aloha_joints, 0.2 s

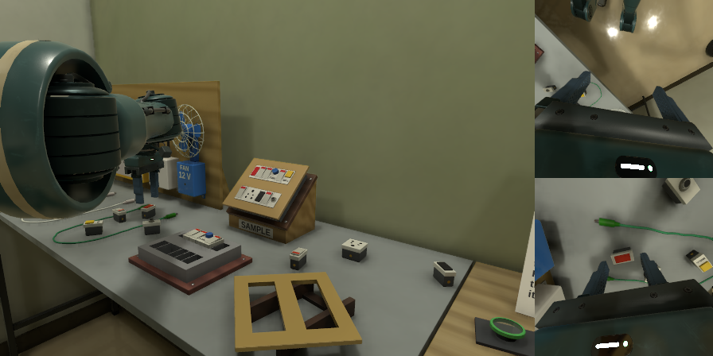R joints 90 3 -99 31 98 -85 -44, 635 -107 843, 0 0 -100, -95 32 0, 56. L joints 115 47 -82 128 -60 99 -95, 296 148 1028, 0 0 -100, 0 100 0, 110. Torso joints 304. Base. Camera -327 -431 1116, 97 -1 -22, -1 -100 0
[2.006, 0.812, -1.424, 2.235, -1.040, 1.736, -1.651, 1.00, 1.567, 0.057, -1.732, 0.545, 1.703, -1.483, -0.759, 0.51, 0.304, 0.000, 0.000, 0.000]

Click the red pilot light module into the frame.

[2.006, 0.811, -1.424, 2.235, -1.040, 1.736, -1.651, 1.00, 1.539, 0.022, -1.730, 0.474, 1.694, -1.468, -0.794, 0.51, 0.304, 0.000, 0.000, 0.000]
